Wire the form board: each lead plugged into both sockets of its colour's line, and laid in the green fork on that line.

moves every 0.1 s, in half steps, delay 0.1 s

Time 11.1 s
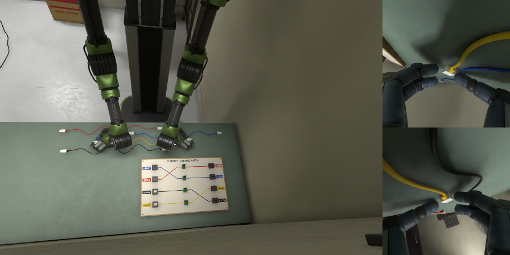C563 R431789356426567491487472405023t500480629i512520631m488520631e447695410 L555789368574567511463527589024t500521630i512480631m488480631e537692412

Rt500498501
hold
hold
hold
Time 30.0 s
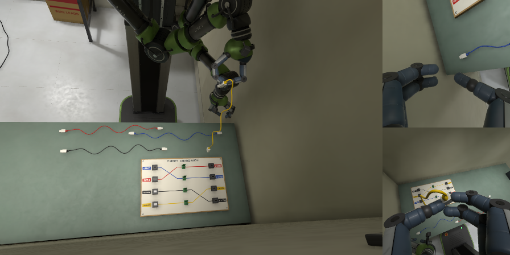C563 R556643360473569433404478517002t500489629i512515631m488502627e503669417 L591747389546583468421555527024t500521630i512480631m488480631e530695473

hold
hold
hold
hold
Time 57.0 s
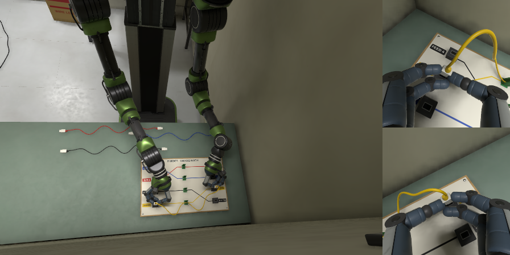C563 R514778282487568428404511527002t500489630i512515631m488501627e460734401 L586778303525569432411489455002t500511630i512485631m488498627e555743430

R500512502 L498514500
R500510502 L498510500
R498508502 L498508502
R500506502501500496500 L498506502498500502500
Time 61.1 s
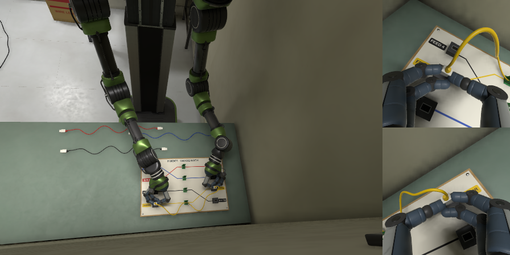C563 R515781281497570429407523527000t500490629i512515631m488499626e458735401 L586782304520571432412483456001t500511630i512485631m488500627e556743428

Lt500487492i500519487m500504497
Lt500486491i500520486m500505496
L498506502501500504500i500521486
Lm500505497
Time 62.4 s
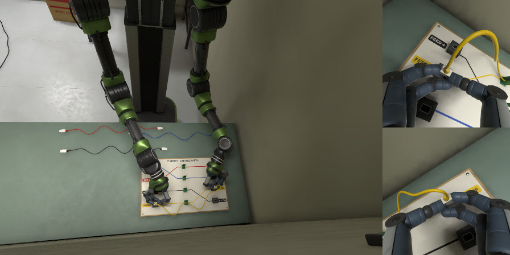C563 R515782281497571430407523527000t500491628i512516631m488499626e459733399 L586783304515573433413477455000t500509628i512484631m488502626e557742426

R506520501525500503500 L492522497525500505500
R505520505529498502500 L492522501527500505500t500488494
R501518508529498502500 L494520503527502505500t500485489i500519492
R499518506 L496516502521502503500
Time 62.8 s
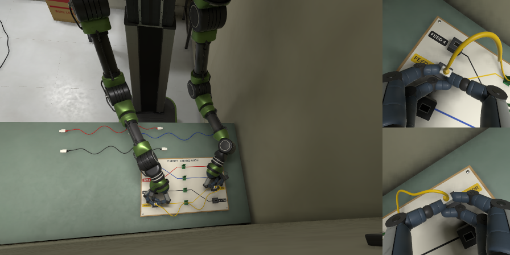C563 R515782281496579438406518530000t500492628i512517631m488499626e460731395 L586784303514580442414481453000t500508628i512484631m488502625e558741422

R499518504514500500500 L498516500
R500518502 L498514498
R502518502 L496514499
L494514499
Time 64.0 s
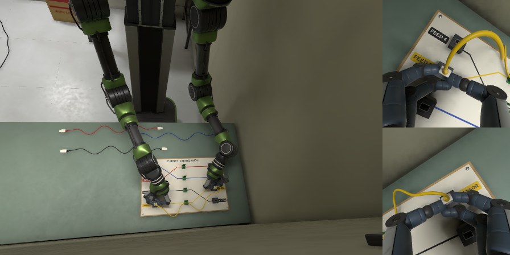C563 R515783281496583444406516531000t500491628i512516631m488499626e461730393 L586784303513584447414484452000t500508627i512483632m488502625e559740420

R499492506 L497494504
hold
Rt500510496i500478485m500497498
Rt500511494i500477484m500496497 Lt500490493i500518490m500501499
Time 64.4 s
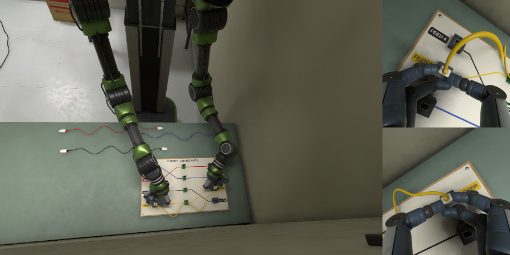C563 R515783281496583445406516531000t500491629i512516631m488499626e460731394 L585784303513585448414484452000t500507627i512483632m488502626e559740421

L499496504t500493496i500516492m500499501
R501494504t500512493 Lt500492495i500517491m500501500
Lt500490494i500518490m500502499
R499494504t500506497i500487493m500498499 Lt500494497i500510496m500501499
Rt500499500i500499500m500499500 L501496504t500500499i500500501
R496494502t500498500i500501500m500502500 Lt500501500i500498500m500499500
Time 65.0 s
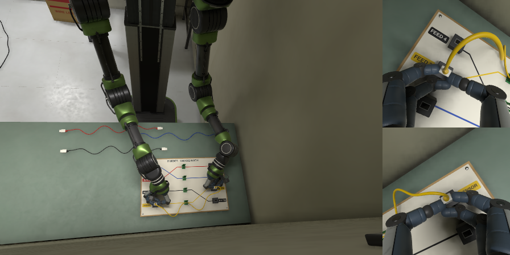C563 R515783282496583445406516531000t500491629i512516632m488499627e460731394 L585784304513584448414484452000t500508628i512483632m488501626e559740421

Rt500497500i500503500m500503500 L502498504t500503500i500497500m500497500
R494496501t500497499i500504499m500505500 Lt500503499i500496499m500495500
Rt500492500i500507499m500513502 L502498502t500508500i500493499m500488501
R495496505t500490500m500517503 L503496506t500511500i500495499m500484503
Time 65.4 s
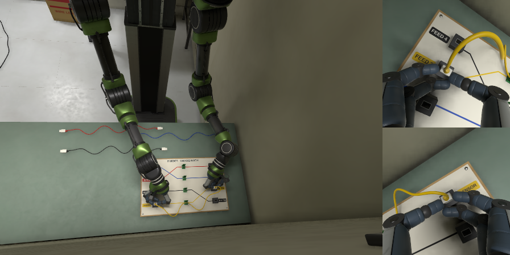C563 R515782282496583445406516531007t500487629i512519632m488502627e460731394 L586784304513584448414484452007t500512628i512479632m488498626e559740421

R494492513t500493500i500502499 L502492514t500509501i500500499m500486504
R485486522t500497500i500497499m500509502 L507484525t500504501i500504499m500490503
R470478530 L520478534
R447472531m500503501 L541470539
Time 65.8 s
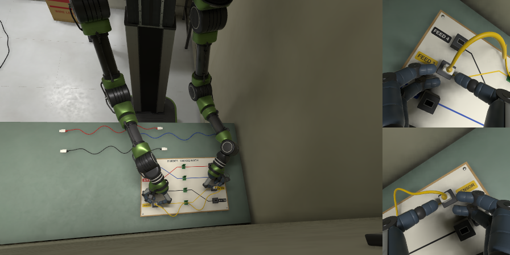C563 R514781283496583445406516531024t500479630i512522631m488518630e459733397 L587783306513584448414484452024t500522629i512478631m488482630e559741423

R425468526 L563466538
R419456528 L570454544
R429438541 L559436553
R448422555 L536422562
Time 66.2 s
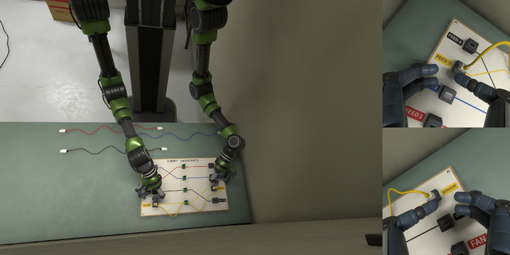C563 R503776288496583445406516531024t500479630i512520630m488520630e452737404 L596777312513584448414484452024t500521629i512480631m488481630e561741425

R470414564 L515414569
R485420560 L500420563
R494434551 L494434551
R498454534 L492454533
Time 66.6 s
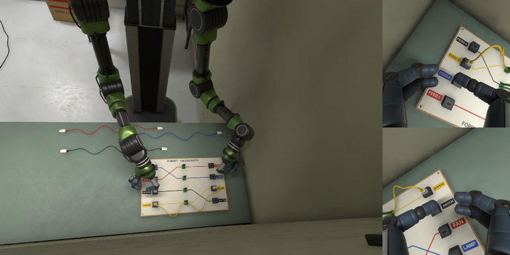C563 R498764296496583445406516531024t500479630i512520630m488520630e450740410 L599765321513584448414484452024t500521629i512480631m488481630e560742428

R499474520 L494474519
L497488508
R499496504
hold
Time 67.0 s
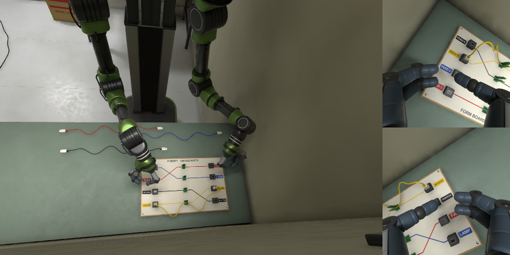C563 R498759300496583445406516531024t500479630i512520630m488520630e449740412 L599760325513584448414484452024t500521629i512480631m488481630e560743430

hold
hold
hold
R500500500
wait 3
R498498502
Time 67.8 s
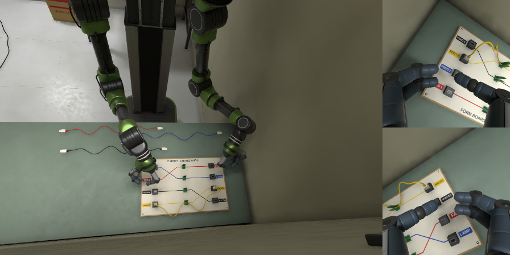C563 R498759300496583445406516531024t500479630i512520630m488520630e449740411 L599760325513584448414484452024t500521629i512480631m488481630e560743430

R498490502e500490500 L498490502e500490500
R498474502e500476500 L498474502e500476500
R498456502e500458498 L498456502e500458498
R498438502e501446496 L498438502e501448496
R498432502e501442496 L498432502e501442496
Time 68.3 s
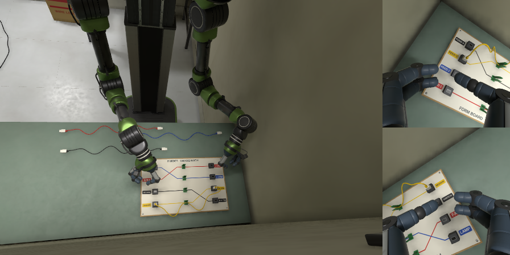C563 R498753300496583445406516531024t500479630i512520630m488520630e449735411 L599755325513584448414484452024t500521629i512480631m488481630e560738430

R498432502e501442496 L498432502e501442496
R498440502e502442498 L498438502e502442498
R498440500e502442498 L498440502e502442498
R498442500e500442498 L498442502e500442498
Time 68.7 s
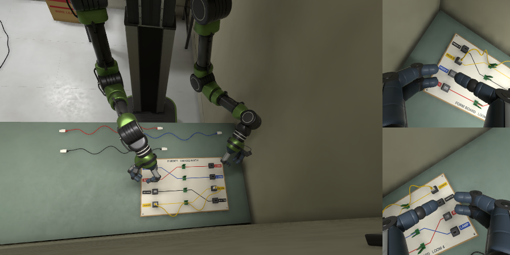C563 R498743300496583445406516531024t500479630i512520630m488520630e450726411 L599744325513584448414484452024t500521629i512480631m488481630e560728430

R498442502e500442498 L498442502e500442498
R498452502e498444502 L498450502e498444500
R498468502e498456502 L498466502e498456502
R498484502
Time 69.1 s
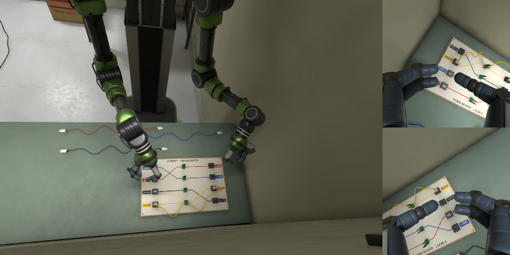C563 R498736300496583445406516531024t500479630i512520630m488520630e450719411 L599737325513584448414484452024t500521629i512480631m488481630e560722430

hold
hold
hold
R487502508499498508500 L487494508504504498500
R473508513498496518500 L476492517507508495500
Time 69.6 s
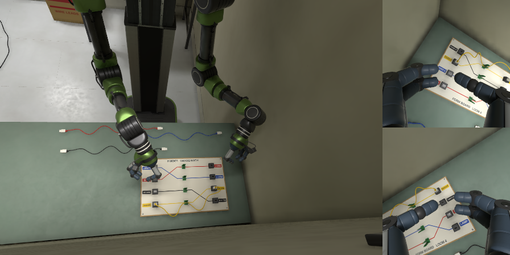C563 R498735300496583445406516531024t500479630i512520630m488520630e449716412 L599736325513585448414484452024t500521629i512480631m488481630e559718430

R454516522498494531500 L461490529511514491500
R441520526499492540500 L450488537515518488500
R433524529500492546500 L443488542519522488500
R429526531502490548500 L441486542518524486500
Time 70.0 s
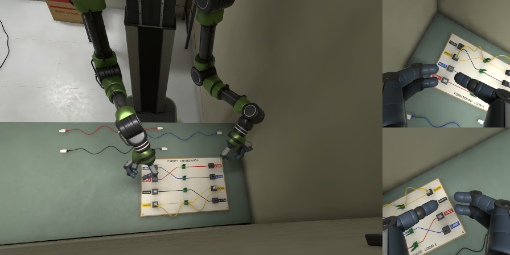C563 R493737302487582444404503528024t500479630i512520630m488520630e448717414 L594735329513586451410489457024t500521629i512480631m488481630e558719431

R429528531502488550500 L441490542520524485500
R427528531504488550500 L441490542518524486500
R427530531506486550500 L439492542518524486500
R426528534508486547500 L439494542518524486500
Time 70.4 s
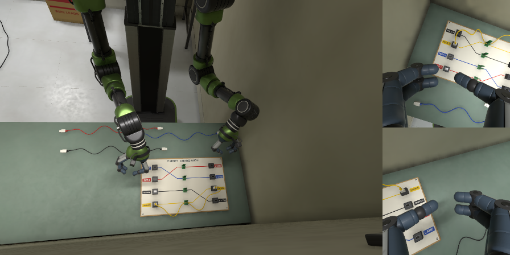C563 R480742308467575443406474521024t500479630i512520630m488520630e446718419 L584734336515590460405502470024t500521629i512480631m488481630e555719433

R425528532512486547500 L439496540516524484500
R426528534514486545500 L438500538514524484500
R425528532516484544500 L438504538508520483500
R426530534516482544500 L438506536502518484500
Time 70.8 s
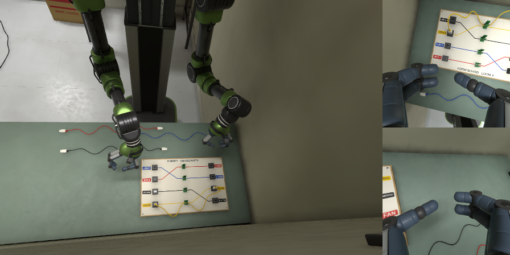C563 R469746312454569444413453513024t500479630i512520630m488520630e445719422 L576733342518592465402512481024t500521629i512480631m488481630e553720435

R424530534518482544500 L438510536500516484500
R424530534520482544500 L438512534498516482500
R424530534523482541500 L437518530500518482500
R423530532525482539500 L437522528504522481500
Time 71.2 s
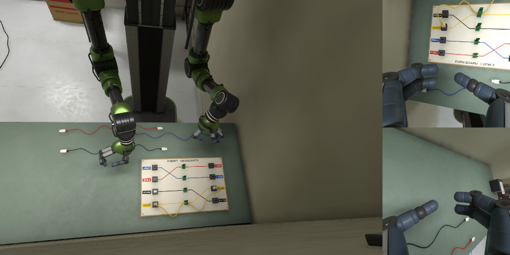C563 R456751318443561445428430497024t500479630i512520630m488520630e442720427 L565735348524590463403522492024t500521629i512480631m488481630e548721444

R423530532527482539500 L439526526508524481500
R421532532529482537500 L439530524511526478500
R422530534531482536500 L438534522513526478500
R422530534531482534500 L438538518513528478500
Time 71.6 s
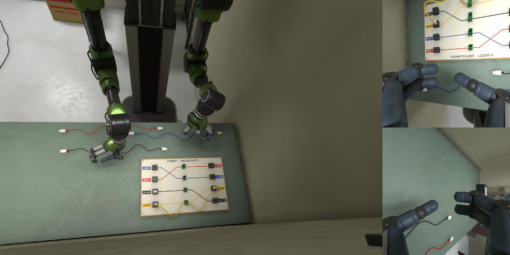C563 R443756322436556448445419479024t500479630i512520630m488520630e440720429 L555739351529588463406533505024t500521629i512480631m488481630e547721449

R422530534532482532500 L438542516513528478500
R422530534536482530500 L437546514513528476500
R420530534538482529500 L439550512511528476500
R420528534538482527500 L439554510511528476500
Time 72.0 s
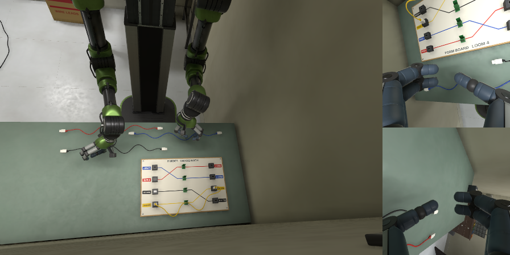C563 R431761328432554451463416459024t500479630i512520630m488520630e439721431 L546746354535587465413544522024t500521629i512480631m488481630e547721450

R420530534539484525500 L438558508513528476500
R420530534541484523500 L438560508515528474500
R420530534543486523500 L438564506517530472500
R419530532545486521500 L438566504519530471500
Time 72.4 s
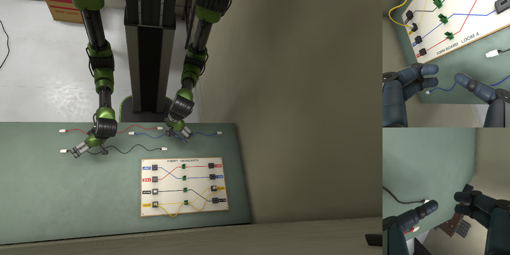C563 R420766332429554455477422441024t500479630i512520630m488520630e438721432 L537754354541584465423552536024t500521629i512480631m488481630e547721449

R419530532545486519500 L438568502523530471500
R419528532544488517500 L437568500522530469500
R427526531542490513500 L443564499523526471500
R437522528537492509500 L450556500519522473500
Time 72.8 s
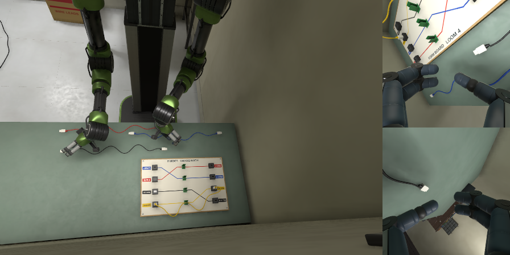C563 R405771338426557464492439421024t500479630i512520630m488520630e438721430 L527766355550580467442559556024t500521629i512480631m488481630e543721440

R450518522531494506500 L462544501518518480500
R464512517523496505500 L472532502514514484500
R479506511 L484518502
L492508501
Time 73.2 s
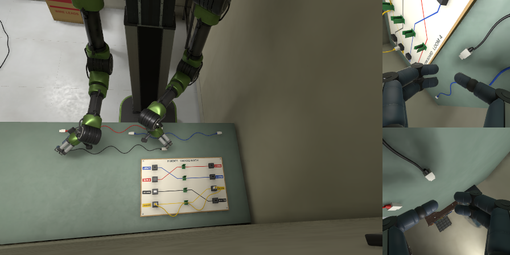C563 R397774341425560471497453412024t500479630i512520630m488520630e437720427 L520774354557576469455560566024t500521629i512480631m488481630e539720434

hold
R500498502
hold
L500500502
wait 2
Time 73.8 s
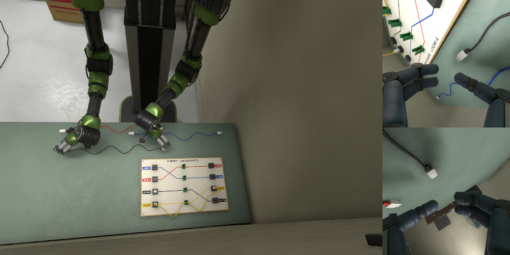C563 R396775342425560472497455411024t500479630i512520630m488520630e437720427 L520774354557576470456559568024t500521629i512480631m488481630e539720434

R502498502 L502502502
hold
hold
L502500502
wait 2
R500518502504502498500 L502516500506500497500
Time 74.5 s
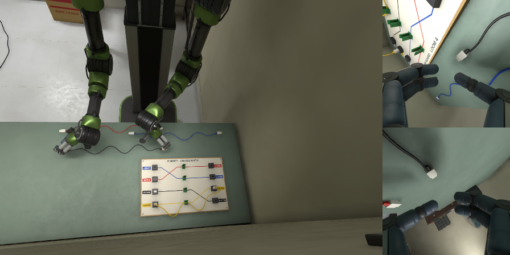C563 R396775342425560472497455411024t500479630i512520630m488520630e437720427 L520775354557576470456559568024t500521629i512480631m488481630e539720434

R500538500509506495500 L502536500514500496500
R500560498515510492500 L499560496525500493500
R499572496521514491500 L499572494533500490500
R500564498521514491500 L499566496535500488500
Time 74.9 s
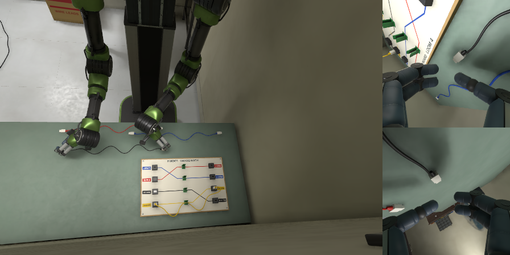C563 R396781342426563478493459409024t500479630i512520630m488520630e437719421 L520781354559577476458555572024t500521629i512480631m488481630e536718428

R500548498518512496500 L500550498532500486500
R500528502514510498500 L498528500534500484500
R500512502510508501500 L498514500536500481500
R502504504508504499500 L498506500538498481500
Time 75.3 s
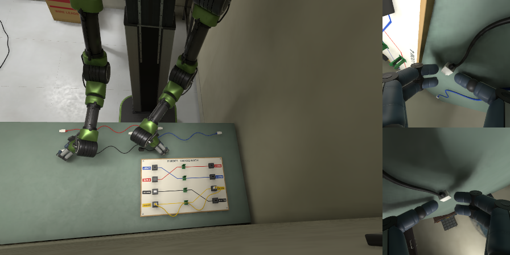C563 R396789341426566489486469406024t500479629i512520630m488520630e436717412 L520789354566575491462544582023t500520629i512480631m488481630e529713415

R502502502506502499500 L500504500536498481500
R502502500504502499500 L500502500529498486500t500503502
L502502500523500489500
L502500502t500504502
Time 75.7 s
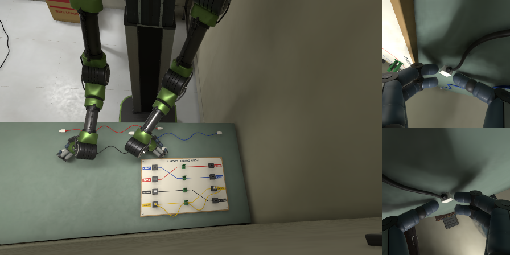C563 R396789342426567493484472405023t500480629i512520630m488520630e436716410 L520789353573568505465531588022t500519628i512480631m488481630e522705402

hold
Lt500504502
Rt500498501 Lt500504502
hold
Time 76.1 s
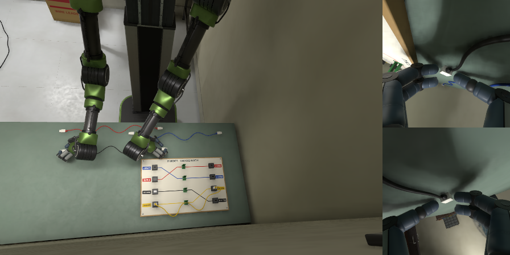C563 R396789341426567493484472405024t500479629i512520630m488520630e436716409 L520789354574567508466528590023t500521629i512480631m488481630e520703399

Lt500504502
Rt500504501i500495500m500495500 Lt500496501i500506499m500505500
hold
Rt500505500i500495500m500495500 Lt500495500
Rt500505500i500495500m500495500 Lt500495500i500505500m500505500
Rt500505500i500495500m500495500 Lt500495500i500505500m500505500
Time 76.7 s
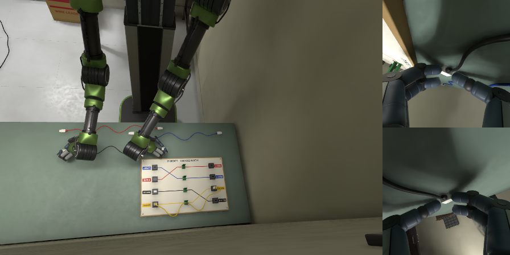C563 R396789341426567493484472405014t500484629i512515630m488515630e436716409 L520789354574567507466528590014t500516629i512485630m488485630e520703399

Rt500505500i500495500m500495500 Lt500499500i500502500
Rt500499500i500501500m500495500 Lt500501500i500499500m500505501
Ri500500499m500495500 Lm500505500
Ri500500499m500495500 Lm500505500
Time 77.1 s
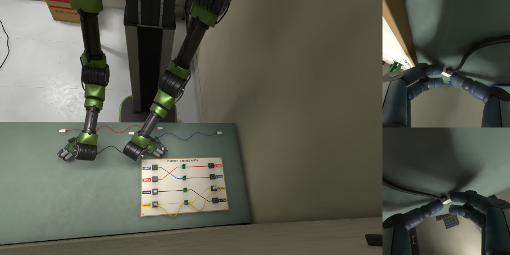C563 R396789341426567493484472405009t500486630i512515631m488509631e436716410 L520789354574567507466528590010t500515630i512486631m488491631e520703399

Rt500502500m500500499 Lt500499499i500501499m500500499
Rt500504498i500497499m500500499 Lt500496498i500503499m500500499
Rt500505498m500500499 Lm500500499
Rt500503498 Lt500498499
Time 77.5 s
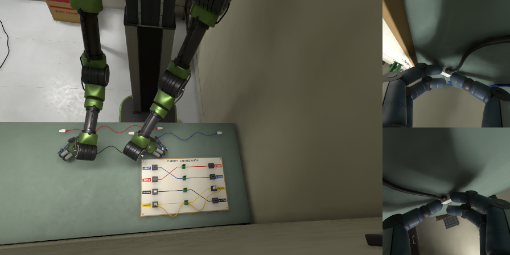C563 R396789341426567493484472405007t500487629i512515631m488507630e436716410 L520789354574567507466528590007t500514629i512486631m488493630e520703399

Rt500501499
R500500502t500501500 L500500502
hold
hold
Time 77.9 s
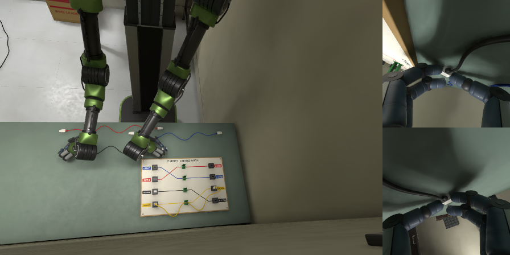C563 R396789341426567493484472405007t500487629i512515631m488507630e436716409 L520789353574567507466528590007t500514629i512486631m488493630e520703399

hold
R500502502 L502502504
Rt500502499
hold
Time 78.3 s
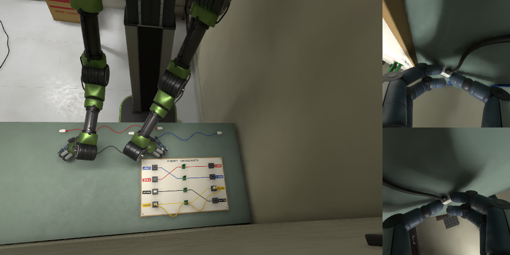C563 R396790341426567493484472405007t500487629i512515630m488507630e436716409 L520789354574567507466528590007t500514629i512486631m488493630e520703399

Ri500496499 Lt500498499i500503499
Rt500503499m500499500 Li500504499m500501500
hold
hold
hold
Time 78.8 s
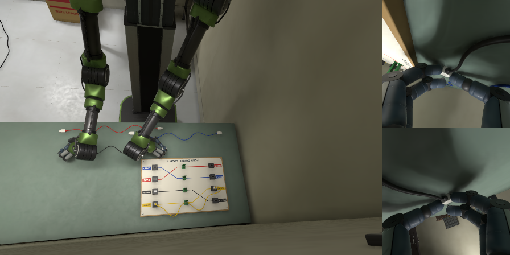C563 R396790341426567493484472405006t500488629i512515630m488506630e436716409 L520790354574567507466529590006t500513629i512486630m488494630e520703399

R500500502 L500500502
R500496502 L500496502
R500490502 L500492502494500503500
R502484504498498500500 L501484504483500508500
R502478504494496501500t500501499m500501500 L501480506471500514500i500504498
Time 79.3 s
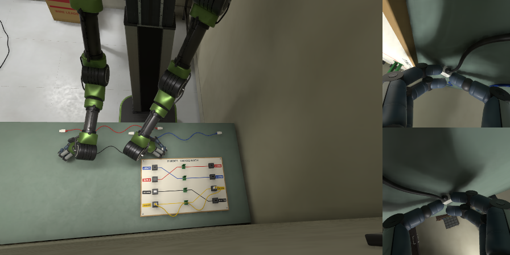C563 R396789341426567493484472405005t500488629i512515631m488506630e436717410 L520789353573568505465530589006t500513629i512486631m488494630e522705402

R505476505492496501500 L503476508464500519500t500499500i500503498m500499500
R505472505490494501500 L503472508462500519500
R506468503488492503500 L501466506466500516500
R506464501486492504500 L499462504466500514500t500498499i500504498
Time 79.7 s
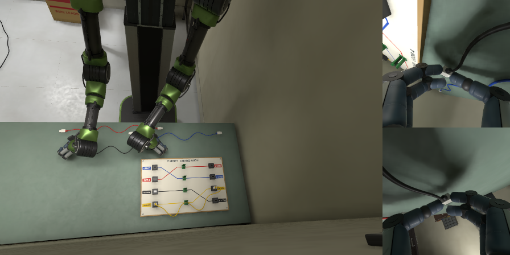C563 R397785342426566488486468406006t500487629i512514631m488507630e437718414 L520786354567574493462542583007t500514629i512486631m488494630e528713414

R506462503486490504500 L497458504464500517500
R504466503486492502500 L499464504466500514500i500503499
Lt500499500
L501488504
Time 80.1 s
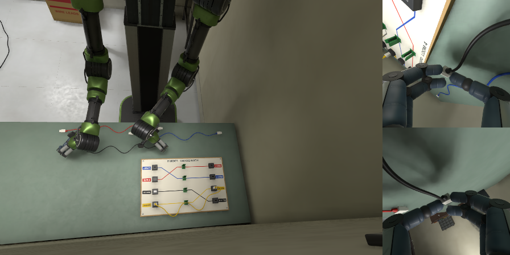C563 R397780342426564479492461409006t500487629i512514631m488507630e437719422 L519779354560577478457554573007t500514629i512486631m488493630e536718428

hold
R500498500
hold
R502496502i500496498 L504498501498502502500t500497499i500503498m500501500
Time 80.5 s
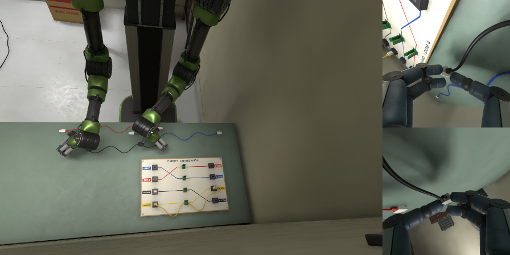C563 R397779342426564479492460409006t500487629i512514631m488507630e437720422 L519779354559577477457554572007t500514630i512486631m488493630e536718429

R506490499494498497500t500505498i500494497m500498499 L516490496495502505500t500495497i500505497m500503499
R513480494485496492500t500507496i500492496m500496498 L529482488489504507500t500492495i500507496m500505498
R525468487474494485500t500507496m500496498 L549468476483504508500i500508496
R534456480469494480500i500491495m500497498 L566458463481506506500i500509496
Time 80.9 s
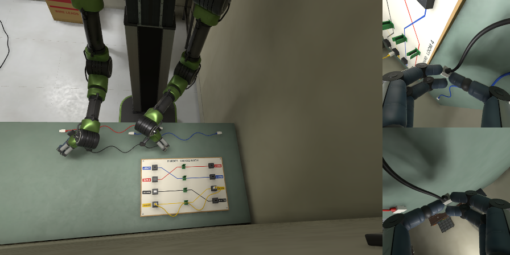C563 R398778341428564475492456410004t500489629i512514631m488504628e437720424 L521778352557578474457556571003t500512628i512486631m488497629e537719430

R539446473467498476500m500498499 L583448455478508505500t500494498
R543442470468500472500 L590444450480510503500i500510495
R546442468468504470500 L596440448480512501500t500494497m500501499
R548444466470504470500 L598440443481512496500i500511494
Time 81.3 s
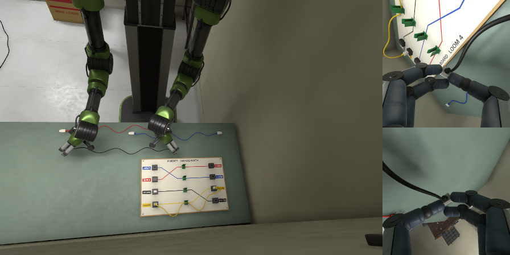C563 R406769335438569461485441420002t500489628i512514631m488502627e437721429 L535769344553576461458562566002t500511628i512486631m488498628e542720435

R554450463472508469500 L597446435485512496500t500495497
R557456458476508471500 L594456428491510495500t500493497i500512494m500501500
R562468452480512472500 L588470414500506498500t500492496i500513493m500503499
R568478447485514474500 L585482405506502503500t500495498i500510494m500500501
